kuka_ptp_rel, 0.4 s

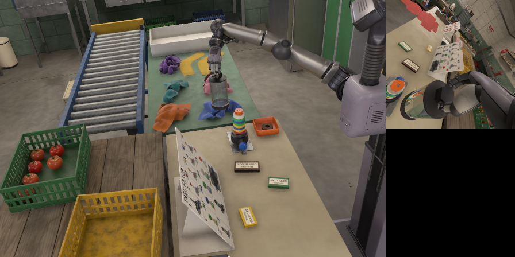R joints 122 34 49 21 -24 -99 -74, 574 -318 357, 0 0 -100, 44 90 0, 31, tips 12 16 104, 20 60 105, 5 60 106, -8 37 46. Torso joints 772. Base. Camera 750 1170 1093, -2 -83 -56, -99 10 -10

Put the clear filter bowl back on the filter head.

PTP_REL {A1 8.68, A2 8.65, A3 0.06, A4 23.41, A5 -1.36, A6 -0.34, A7 -5.56}
GRIP(16.1)
SET_thumb({thumb_x 0.0, thumb_y -1.1, thumb_z 0.0})
SET_middle({middle_x 0.6, middle_y 1.8, middle_z 0.4})
